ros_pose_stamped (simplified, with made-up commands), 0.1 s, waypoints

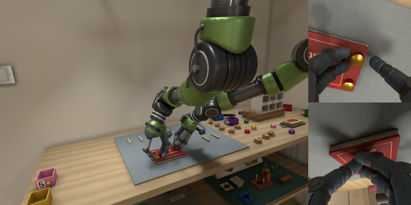R 476 142 41, 8 61 -79, -98 20 5, 0, tips 0 -5 144, 12 3 143, -12 4 146. L 438 246 41, 1 0 -100, -20 98 0, 27, tips 0 22 146, 12 -22 147, -12 -21 147. Base. Camera -150 474 415, 90 -35 -24, -38 -92 -7
right_pose: {position: {x: 0.4760, y: 0.1417, z: 0.0414}, orientation: {x: -0.591, y: 0.737, z: 0.225, w: 0.238}}
right_gripper: {position: 0.0000}
right_thumb: {thumb_x: 0.0000, thumb_y: -0.0053, thumb_z: 0.1442}
right_index: {index_x: 0.0115, index_y: 0.0028, index_z: 0.1434}
right_middle: {middle_x: -0.0115, middle_y: 0.0042, middle_z: 0.1462}
left_pose: {position: {x: 0.4376, y: 0.2458, z: 0.0406}, orientation: {x: -0.098, y: 0.995, z: -0.002, w: 0.005}}
left_gripper: {position: 0.0269}
left_thumb: {thumb_x: 0.0000, thumb_y: 0.0224, thumb_z: 0.1456}
left_index: {index_x: 0.0115, index_y: -0.0217, index_z: 0.1466}
left_middle: {middle_x: -0.0115, middle_y: -0.0214, middle_z: 0.1467}
base: {forward: 0.0000, left: 0.0000, turn_left: 0.000}

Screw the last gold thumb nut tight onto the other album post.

right_pose: {position: {x: 0.4751, y: 0.1398, z: 0.0365}, orientation: {x: -0.590, y: 0.739, z: 0.224, w: 0.235}}
right_thumb: {thumb_x: 0.0000, thumb_y: -0.0043, thumb_z: 0.1437}
right_index: {index_x: 0.0115, index_y: 0.0046, index_z: 0.1454}
right_middle: {middle_x: -0.0115, middle_y: 0.0046, middle_z: 0.1454}
left_pose: {position: {x: 0.4363, y: 0.2457, z: 0.0399}, orientation: {x: -0.393, y: 0.920, z: 0.002, w: 0.001}}
left_thumb: {thumb_x: 0.0000, thumb_y: 0.0224, thumb_z: 0.1457}
left_index: {index_x: 0.0115, index_y: -0.0214, index_z: 0.1467}
left_middle: {middle_x: -0.0115, middle_y: -0.0218, middle_z: 0.1460}
base: {forward: 0.0001, left: -0.0001, turn_left: 0.000}
